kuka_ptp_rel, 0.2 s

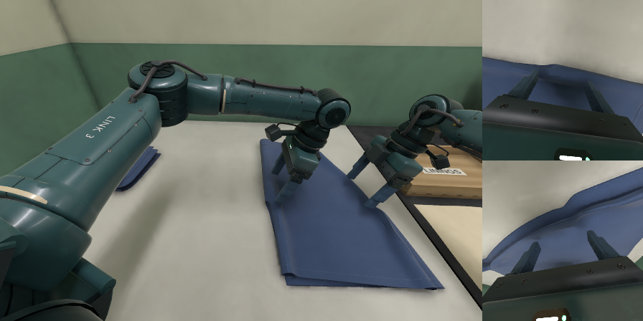R joints 91 19 -92 59 -69 85 -75, 561 -73 849, -15 30 -94, -91 -41 1, 91. L joints 101 16 -104 79 101 -102 -5, 481 115 857, -15 32 -94, 91 41 0, 89. Torso joints 265. Base. Head 26 37. Camera 107 38 1207, 72 35 -60, 43 -90 0

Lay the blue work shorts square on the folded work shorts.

R: PTP_REL {A1 -0.51, A2 0.14, A3 -0.17, A4 0.72, A5 -0.28, A6 -0.73, A7 0.36}
L: PTP_REL {A1 -0.57, A2 -0.01, A3 -0.17, A4 0.27, A5 -0.40, A6 0.49, A7 0.34}
